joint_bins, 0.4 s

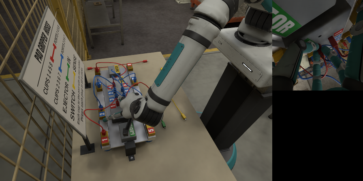R joints -25 57 86 -51 64 141, 628 77 108, 14 -71 -69, 10 -68 73, 10, tips 0 -9 143, 109 -35 133, 11 11 146, -11 11 146, -113 -36 129. Torso joints 806. Base. Camera 696 521 668, -16 -67 -73, -97 22 1

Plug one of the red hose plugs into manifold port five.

128 124 129 129 130 126 47 128 124 130 128 128 128 127 127 129 128 128 128 128 128 128 128 128 128 128
